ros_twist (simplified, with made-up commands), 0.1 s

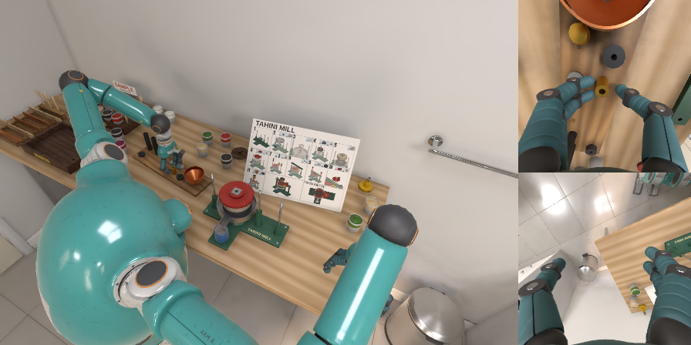R 399 -452 308, 1 0 -100, -14 99 0, 115, tips 0 -67 146, 12 65 147, -12 66 147. L 260 381 51, 1 1 -100, -86 -51 -1, 29, tips 0 24 146, 12 -23 146, -12 -23 147. Base. Camera 64 -546 926, 41 57 -71, 83 -55 3

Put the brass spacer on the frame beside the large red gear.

right_twist: {linear: {x: 0.000, y: 0.000, z: 0.000}, angular: {x: 0.00, y: 0.00, z: 0.00}}
right_gripper: {position: 0.115}
right_thumb: {thumb_x: 0.000, thumb_y: 0.000, thumb_z: 0.000}
right_index: {index_x: 0.000, index_y: 0.000, index_z: 0.000}
right_middle: {middle_x: 0.000, middle_y: 0.000, middle_z: 0.000}
left_twist: {linear: {x: -0.001, y: 0.001, z: -0.007}, angular: {x: 0.00, y: 0.00, z: 0.00}}
left_gripper: {position: 0.029}
left_thumb: {thumb_x: 0.000, thumb_y: 0.000, thumb_z: 0.000}
left_index: {index_x: 0.000, index_y: 0.000, index_z: 0.000}
left_middle: {middle_x: 0.000, middle_y: 0.000, middle_z: 0.000}
cmd_vel: {linear: {x: 0.000, y: 0.000}, angular: {z: 0.00}}
